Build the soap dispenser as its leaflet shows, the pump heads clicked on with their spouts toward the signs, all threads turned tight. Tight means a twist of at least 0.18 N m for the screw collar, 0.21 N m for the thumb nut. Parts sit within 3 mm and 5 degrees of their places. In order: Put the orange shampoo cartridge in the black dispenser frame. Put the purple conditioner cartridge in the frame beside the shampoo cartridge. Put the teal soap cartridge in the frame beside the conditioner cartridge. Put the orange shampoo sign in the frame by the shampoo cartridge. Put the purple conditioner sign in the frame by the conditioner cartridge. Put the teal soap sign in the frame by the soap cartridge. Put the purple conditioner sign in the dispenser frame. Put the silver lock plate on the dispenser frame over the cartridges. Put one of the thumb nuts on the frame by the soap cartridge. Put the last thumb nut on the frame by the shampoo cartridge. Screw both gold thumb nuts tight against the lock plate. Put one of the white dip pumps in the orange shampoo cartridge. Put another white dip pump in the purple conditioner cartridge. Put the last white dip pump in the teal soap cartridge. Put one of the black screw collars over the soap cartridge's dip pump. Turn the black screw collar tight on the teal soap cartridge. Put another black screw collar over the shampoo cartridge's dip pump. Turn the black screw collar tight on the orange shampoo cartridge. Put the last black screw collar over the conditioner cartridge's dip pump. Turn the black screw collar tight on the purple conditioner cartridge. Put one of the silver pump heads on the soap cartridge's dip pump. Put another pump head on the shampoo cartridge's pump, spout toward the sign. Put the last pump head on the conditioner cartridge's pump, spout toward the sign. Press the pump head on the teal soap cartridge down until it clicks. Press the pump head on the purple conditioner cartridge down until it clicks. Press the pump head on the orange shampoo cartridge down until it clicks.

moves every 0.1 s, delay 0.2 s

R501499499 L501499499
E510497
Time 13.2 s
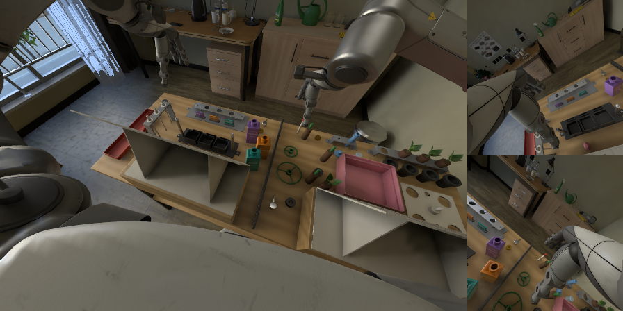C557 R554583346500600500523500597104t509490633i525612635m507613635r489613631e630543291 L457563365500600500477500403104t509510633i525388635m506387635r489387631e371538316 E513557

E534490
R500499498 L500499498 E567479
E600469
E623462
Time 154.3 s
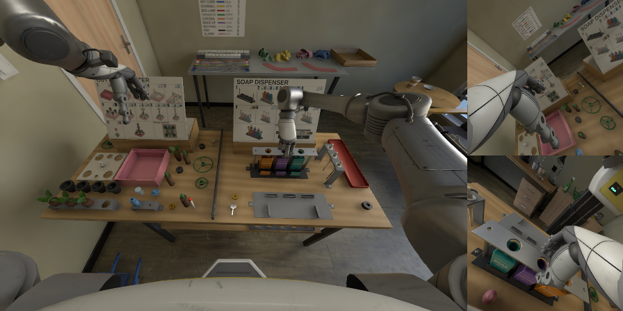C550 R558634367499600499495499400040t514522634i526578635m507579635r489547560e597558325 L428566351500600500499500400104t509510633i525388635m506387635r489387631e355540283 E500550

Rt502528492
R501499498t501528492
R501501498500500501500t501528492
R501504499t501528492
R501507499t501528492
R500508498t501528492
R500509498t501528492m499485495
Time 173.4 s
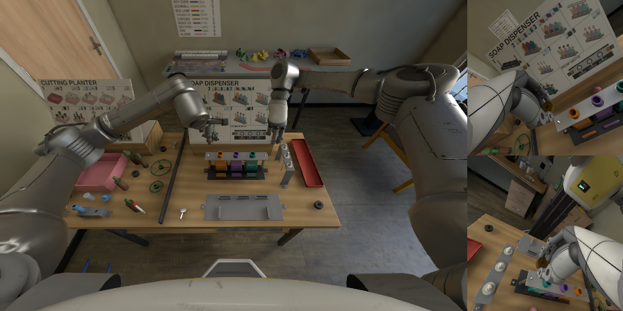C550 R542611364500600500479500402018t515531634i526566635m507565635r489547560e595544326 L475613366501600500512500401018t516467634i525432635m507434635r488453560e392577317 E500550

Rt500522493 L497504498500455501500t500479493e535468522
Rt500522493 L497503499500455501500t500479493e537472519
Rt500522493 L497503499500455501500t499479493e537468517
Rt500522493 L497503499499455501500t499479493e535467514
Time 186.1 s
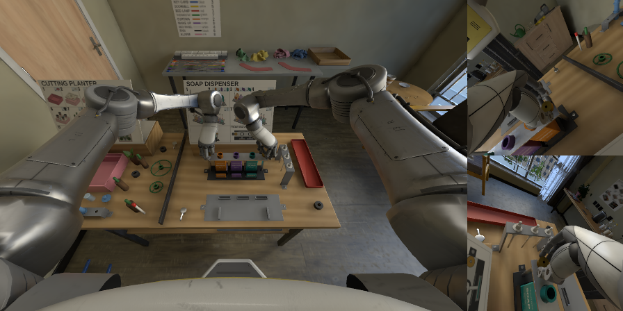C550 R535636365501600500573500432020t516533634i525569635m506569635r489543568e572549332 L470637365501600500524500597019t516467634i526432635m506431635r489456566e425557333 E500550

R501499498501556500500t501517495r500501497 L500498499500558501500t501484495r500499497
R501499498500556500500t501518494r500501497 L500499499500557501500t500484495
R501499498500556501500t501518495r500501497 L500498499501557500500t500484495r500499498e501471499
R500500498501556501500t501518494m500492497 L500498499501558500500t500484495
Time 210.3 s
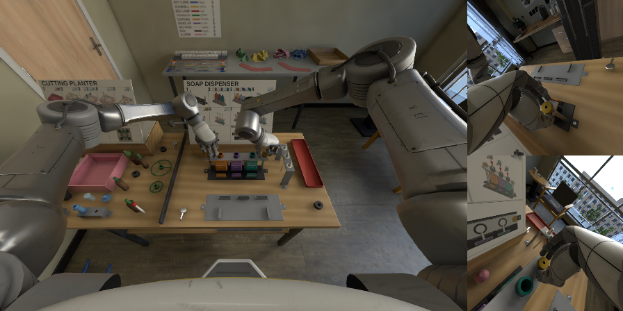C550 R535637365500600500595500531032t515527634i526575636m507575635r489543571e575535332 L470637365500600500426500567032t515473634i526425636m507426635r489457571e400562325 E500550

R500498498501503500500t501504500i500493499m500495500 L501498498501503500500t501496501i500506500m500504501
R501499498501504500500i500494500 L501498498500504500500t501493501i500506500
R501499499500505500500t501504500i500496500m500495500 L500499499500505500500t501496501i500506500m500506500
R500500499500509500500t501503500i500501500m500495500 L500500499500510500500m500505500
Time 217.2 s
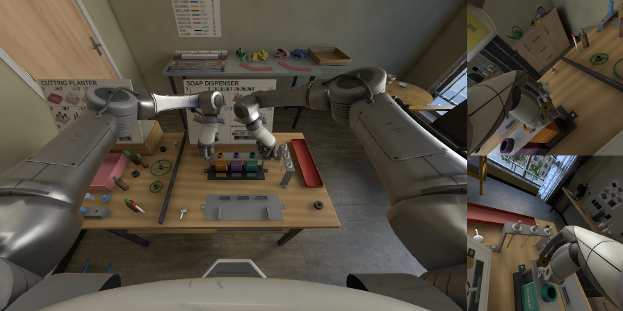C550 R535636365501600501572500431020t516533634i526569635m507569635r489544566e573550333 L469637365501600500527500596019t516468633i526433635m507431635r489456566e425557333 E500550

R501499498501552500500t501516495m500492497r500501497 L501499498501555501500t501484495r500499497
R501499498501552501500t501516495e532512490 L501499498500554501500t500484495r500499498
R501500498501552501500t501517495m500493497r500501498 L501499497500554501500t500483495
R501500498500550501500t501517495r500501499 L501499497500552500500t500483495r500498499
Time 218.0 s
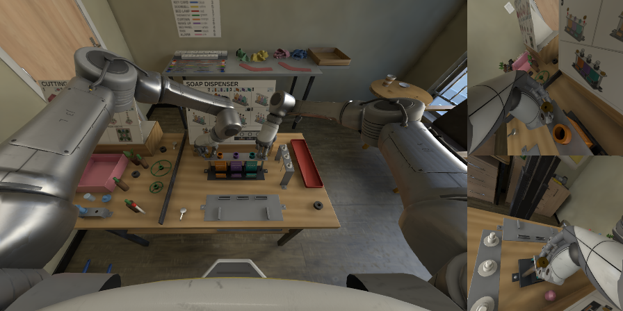C550 R535637365501600499436500423020t516533634i525569635m506568635r489546560e597561324 L470637365500600500597500477019t516467633i526433635m507431635r489453560e429539334 E500550

Rt500517495 Lt500484495
R499499498501500500500t500516495 Lt500484495
Rt499511497i500495498m500496498 Lt500484495
Rt499511497 Lt500484495
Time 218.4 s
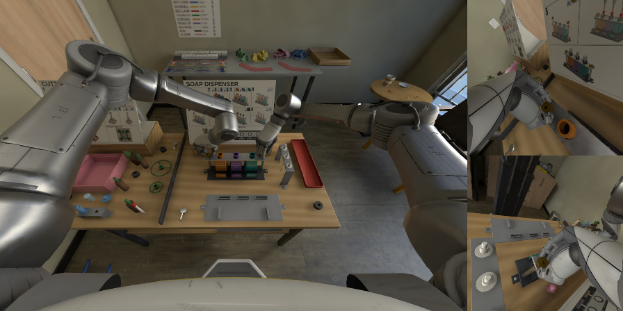C550 R535637365500600499426499432020t516533634i525569635m506568635r489546560e601562322 L470637365499600500593500462019t516468633i526433635m507432635r489453560e428537333 E500550

R499499498500499500500t499508498i500496499m500497499 Lt500488497i499507498m500506498
R499499498500497500500t500503499i499499500m500499500 L500499498500498500500t500496499i500502499m500502499
R499499498500494500500t500500499i499500500m500500501 L500499498500494500500t500501500i500499500m500499500
R499499498500487500500t500499500i499501500m500501500 L499499498500486500500
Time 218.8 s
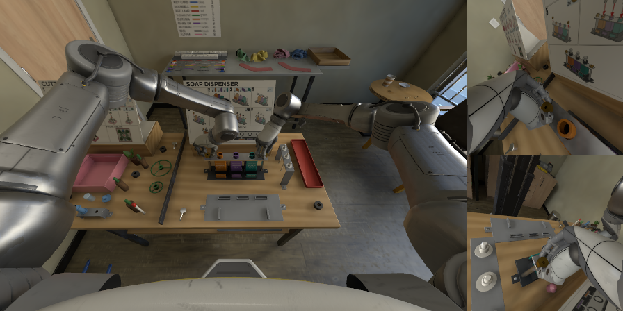C550 R535637365500600499427500432020t516532634i526569635m506568635r489546560e601562322 L470637365499600500593500463019t516468634i526433635m507431635r489453560e428537333 E500550

R499499498500478500500i500501500 L499499498500477500500t500501500i499500500
R499500499501465499500t500499500i500501500m500501499 L499499499500464499500t500501500i500499500m500499500
R499500499501454499500t500498500i500503500m500503500 L499499500500453499500t500503500i500498500m500497500
R499498499500449499500t500497500i500503500m500504500 L499500499500448500500t499504500i499497500m500496500
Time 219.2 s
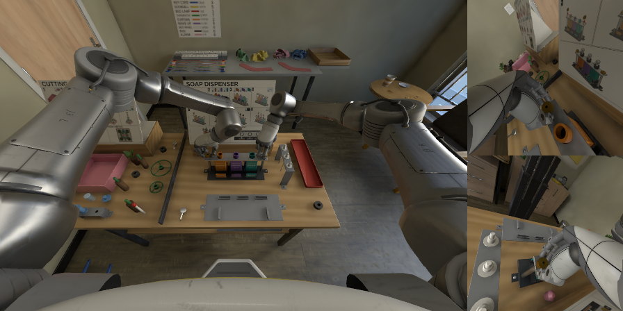C550 R535637365500600500446500416024t515530634i525571635m506570635r489546560e596562324 L470637365500600500599500489023t515469634i526431636m507429635r489453560e429540334 E500550

R499498499500448499500 L499500499500447500500t500502500m500497500
R499498498500448499500m500502500r500498504 L499499499500448500500t500501500i500496500r500502503
R499498498500448499500t500499500i500501500r500499506 L499499498500448500500r500503507
R499498498500448499500m501501500r500499507 L499500498500448500500r500503507e487521496
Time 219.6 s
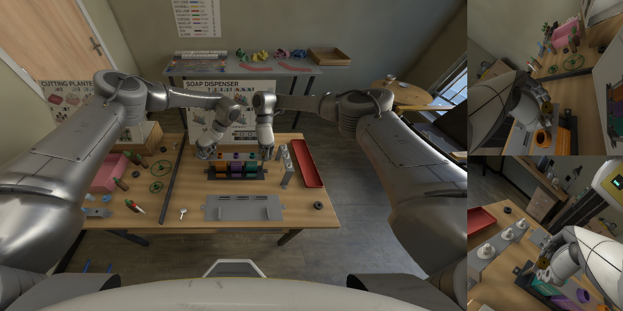C550 R535637365499600500518501402030t515528634i525574635m506573635r489546560e581559330 L470637365500600499579500562029t515472634i525428636m507426635r489453560e431550334 E500550

R499499499501449499500r500499506e481478505 L498500499501448500500t500501501r500501506
R499499499501448499500r500499505 L499499499501448499500r500500504
R500498498500449499500r500499503 L499499499501448499500r500500503
R500498498500449499500 L498499499500447499500r500500502
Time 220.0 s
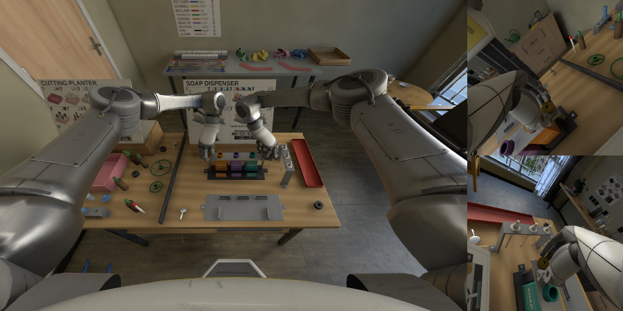C550 R535637365499600500581501442031t515527634i525574635m507574635r489544569e573549332 L470636365499600500512500599031t515473634i526425636m507426635r489456568e425558333 E500550

R500498499500451499500i501500500r500500501 L499499498500450499500
R500498499500460500500 L500499498501459499500r500500501
R501499498500472500500 L500499498501471499500
R501499498501485500500 L501499499501484499500
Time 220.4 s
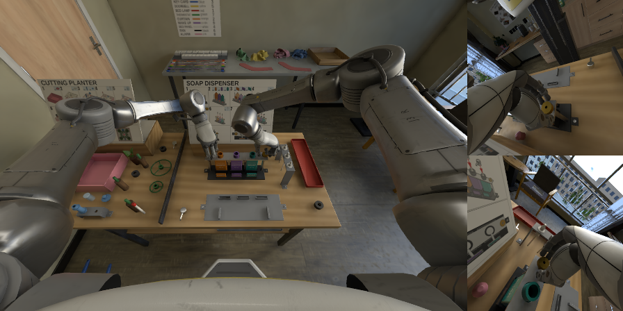C550 R535636365500600500599500512031t515527634i526574635m507575635r489544571e573539332 L470636365500600499441500581032t515473635i526425636m507426635r489456571e408562328 E500550

hold
L501500499
hold
hold
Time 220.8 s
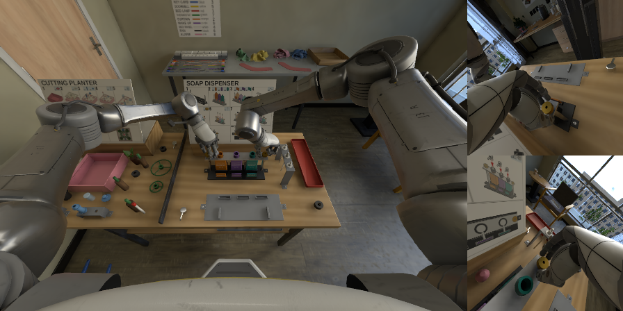C550 R535636365500600501595500531031t515527634i526574635m507575635r489544571e575535332 L470636365500600500425500567032t515473635i526425636m507426635r489456571e399563324 E500550

hold
R501499499500502500500t500502500i500497500m500497500 L500499498500502500500t501495500i500505500m500504500
R501500499500503500500t501503500i500496500m500495500 L500499498500503500500t501494500i500506500m500505500
R501500499500504500500i500496500 L501499499500504500500t501494500i500506500m500505500
R500499499500505500500t500503500i500496500m500495500 L501499499500505501500t501495500i500505500m500505500
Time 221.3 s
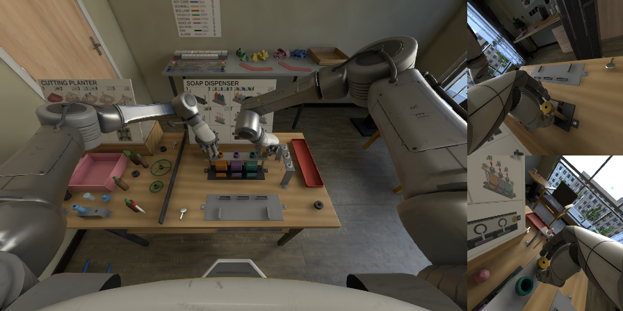C550 R535636365500600501595500530030t515528634i526574635m507574635r489544571e575535332 L469637365501600500426500568030t515472635i526426636m507426635r489456571e399563324 E500550

R500499499500509500500i500496500m499500500 L501499499500510501500t500494498i499504499m500502499r500500499
R501499499500517500500t500502501i499500500 L500499499500517500500t501487496i498507498m500505498r500500497
R501500499500531501500t500503501m500501500 L501499499500532500500t502481493i498509496m500507496
R500500499500544501500t500503499i499497499m500497499 L501499499501547501500t501482494r500500497
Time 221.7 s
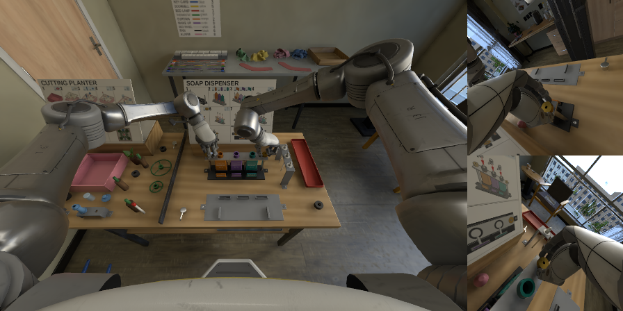C550 R535636365500600501598500521023t515531634i526570636m507570636r489544571e574536332 L470636365500600500433500574021t515468635i526431636m507431636r489456571e402563326 E500550

R501500499499551500500t501510497i499493498m500493498r500500497 L502499499501553501500t501483495i499508497r500500497e551490516
R502500499499552500500t501516494i499489497m500490496 L502498498500554501500t501484495r500500497
R501500498500552500500t501516495m500490496r500500497 L501498498500554501500t501484495r500500497
R500499498501551500500t501516495m500490496r500500497 L501498498500554501500t501484495r500499497
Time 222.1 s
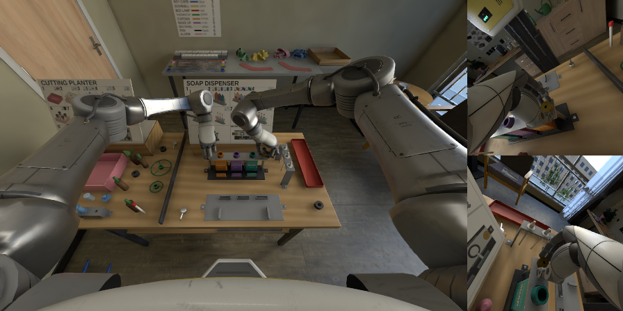C550 R535637365500600500593500463021t516532634i525569635m507570635r489544571e572545333 L470637365501600500487500599019t516466634i526432635m507431634r489456567e417561331 E500550

R500499498501551501500t501516495r500500497 L501498498501554501500t501484495r500499497
R500500498500551501500t501516495r500500497 L500498498501554501500t501484495r500499497
R500500498500551501500t501516495r500501497 L500498498501554501500t501484495r500499497
R500499498500552500500t501516495r500501497 L500498498500555501500t501484495
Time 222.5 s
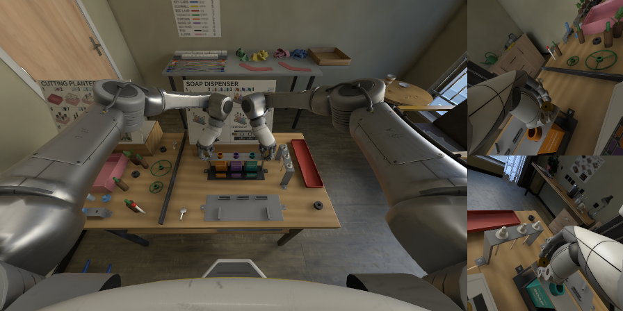C550 R535637365500600500540500408019t516533634i526567635m507569635r489544567e576555331 L470638365501600500563499578019t516466634i526431635m507431634r489456564e429554333 E500550

R500499498501552500500t501516495r500501497 L500498498500554501500t500484495r500499499
R500500499501550501500t501516495r500501497 L499498498500552500500t500484495r500499499
R500499499501540501500t501516495e533504486 L499498498500542500500t500484495
R500499499500528501500t501516495r500501498 L499498498500530500500t500484495e495484498
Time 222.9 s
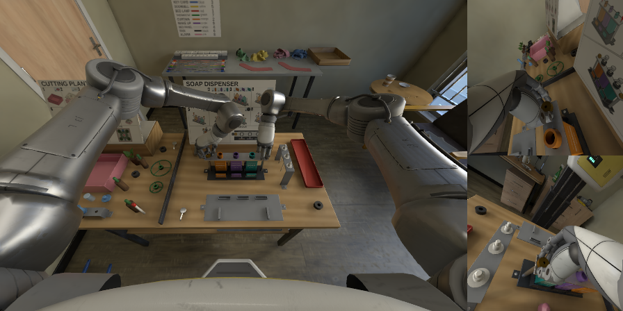C550 R535637365501600500465500406019t516533634i526567635m507569635r489545563e589561327 L470637365500600500600500509019t516466634i526431635m507431634r489454561e431544334 E500550

R499499499500515501500t501516495r500501499 L499498499500516500500t500484495
R499499499501505500500t501516495 Lt500484495
Rt501516495 Lt500484495
Rt500510497i499495499m499493498 Lt500484495
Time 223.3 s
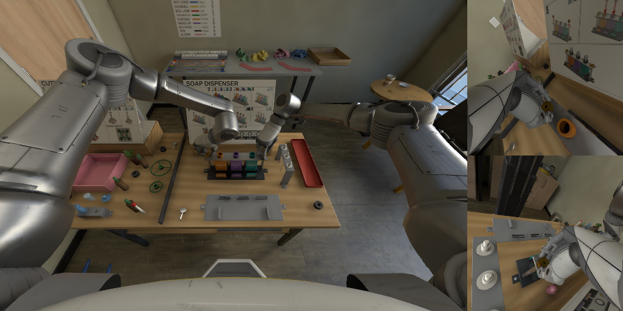C550 R535637365500600499427499431019t516533634i526567635m507569635r489546560e601562322 L470637365500600499593500462019t516466634i526431635m507431634r489454560e428536334 E500550

Rt500512497i499494499m499492498 Lt500484495
Rt501514496i499493498m499491497 Lt500484495
Rt501516495i498492497m500490496 L499498499t500484495
Rt501516495 L498497500t500484495
Rt501516495i498493498 Lt500484495
Rt501516495 Lt500484495
Rt501516495 Lt500484495
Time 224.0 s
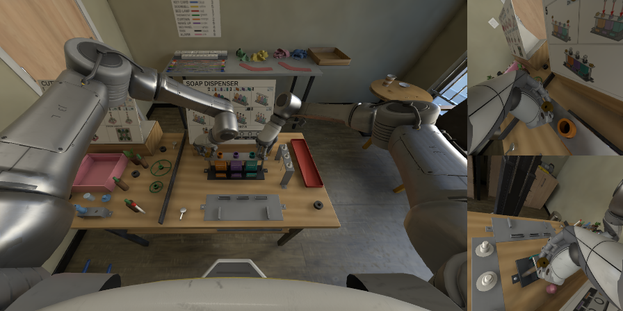C550 R535637365500600500427500431019t516533634i525567635m507569635r489546560e601561322 L470637365500600499593500462019t516467634i526432635m507431634r489454560e428536334 E500550

Rt501516495i499492498m499490496 Lt500484495
R499499499500499500500t500508498i500496499m499495498 L499497499501499500500t500492498i499504499m500504499
R499499499500497500500t500499500i500500499m500499500 L499497499501496500500t500499500i500500501m500501500
R499499499500491500500i500501500m501501500 L499498500500490500500t500501500i500499500m500499500
R499499499500482500500 L499498500500482500500
